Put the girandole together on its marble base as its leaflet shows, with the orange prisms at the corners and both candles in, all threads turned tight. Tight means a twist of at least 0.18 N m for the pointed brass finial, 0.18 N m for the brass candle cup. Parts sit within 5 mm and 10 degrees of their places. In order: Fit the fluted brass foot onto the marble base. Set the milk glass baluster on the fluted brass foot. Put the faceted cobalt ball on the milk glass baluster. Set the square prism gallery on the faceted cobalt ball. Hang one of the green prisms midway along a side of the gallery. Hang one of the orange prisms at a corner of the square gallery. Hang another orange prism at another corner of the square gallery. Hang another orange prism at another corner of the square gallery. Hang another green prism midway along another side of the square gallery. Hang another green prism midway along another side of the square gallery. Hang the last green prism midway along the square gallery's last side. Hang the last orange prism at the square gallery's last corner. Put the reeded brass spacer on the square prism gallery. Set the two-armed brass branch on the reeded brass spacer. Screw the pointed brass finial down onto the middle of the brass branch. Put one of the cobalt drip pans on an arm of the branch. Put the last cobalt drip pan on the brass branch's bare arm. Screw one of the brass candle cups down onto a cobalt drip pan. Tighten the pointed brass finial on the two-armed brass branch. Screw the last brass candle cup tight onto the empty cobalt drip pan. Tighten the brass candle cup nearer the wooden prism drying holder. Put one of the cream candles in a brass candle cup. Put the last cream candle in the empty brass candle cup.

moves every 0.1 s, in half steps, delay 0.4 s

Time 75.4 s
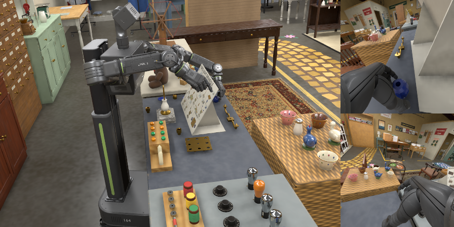C528 R524644573528587539581500442053t512495604i512584605m505537562r492534555l482533550e417614557 L560738743463589474442500582039t513496604i513426605m505463562r492466556l482467550e498667778

Lt500495500i500504500
Li500504500
Lt500496500i500504500
Lt500496500i500504500
Lt500496500i500505500
Lt500496500i500505500
Lt500496500i500500499
Li500505500
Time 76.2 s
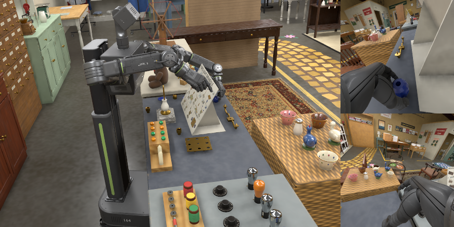C528 R524644573528587539581500442053t512495604i512584605m505537562r492534555l482533550e417614557 L560738743463589474442500582030t513490604i513431605m505463562r492466556l482467550e498667778

Lt501488498i502513498m500500498r500500498l500500498
Lt501480496i502522496m501500497
Lt501478495i502523495r500500497l501500498
L498494499t501477495i502524494m500500497l501499498
L498476499r500500498
L498450499m500500497r500500498l500500498
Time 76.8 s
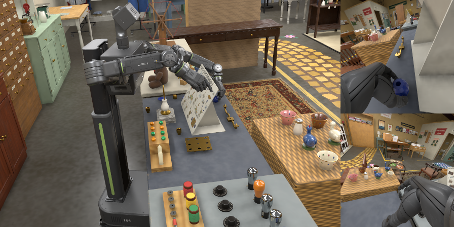C528 R524644573528587539581500442053t512495604i512584605m505537562r492534555l482533550e417614557 L560738743463589474442500582026t513487604i513434605m505463561r492466555l482467549e498667778

L498416501t502476494r500500498l500500498
L496388499
L495366490m500500498r500500498l500500498e484434539
L492356479e481432536
L489352467m500500498r500499498l500499498e485434529
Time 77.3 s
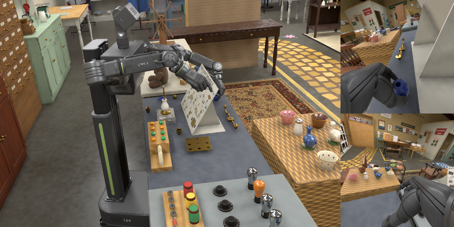C528 R524644573528587539581500442053t512495604i512584605m505537562r492534555l482533550e417614557 L560733743463589474442500582025t512487605i512435605m505463557r492466551l482466546e498665779

L485352458499500502500
L483354451
L482356449
L481356446m500499499r500499499
L481358446e503450497
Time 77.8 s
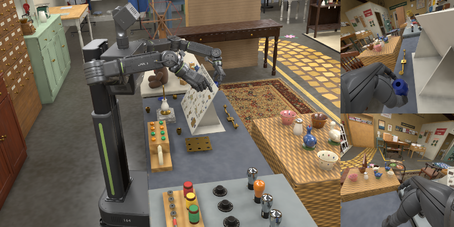C528 R524644573528587539581500442053t512495604i512584605m505537562r492534555l482533550e417614557 L559707740464589474442500582025t513486604i512435605m505463554r492466549l482466543e494653787

L482364447
L483374451
L487396461
L488422469
L491452481
